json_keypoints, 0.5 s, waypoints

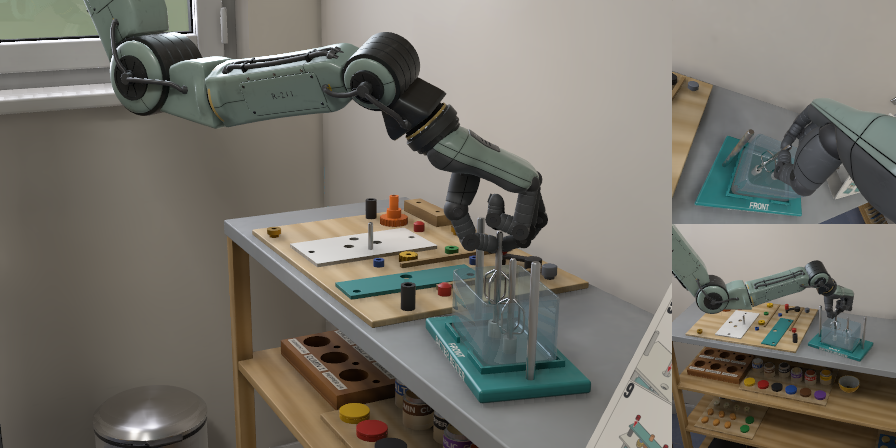R 539 -461 126, 8 -4 -100, 91 -40 9, 0, tips 22 45 129, 25 65 131, 8 54 76, -14 51 67. Camera 3 -1412 477, 31 91 -28, 94 -33 -1
{"arm": {"points": [529.5, -456.4, 245.5, 529.7, -456.6, 125.1, 548.0, -464.7, 126.8], "thumb": [21.7, 44.7, 128.5], "index": [25.0, 65.2, 130.8], "middle": [8.3, 53.8, 76.3], "ring": [-13.7, 51.4, 67.5]}}

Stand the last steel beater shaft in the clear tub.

{"arm": {"points": [528.7, -456.3, 236.4, 528.9, -456.5, 115.9, 547.1, -464.6, 117.7], "thumb": [25.9, 69.2, 113.1], "index": [29.9, 42.1, 114.2], "ring": [-13.7, 51.0, 67.7]}}
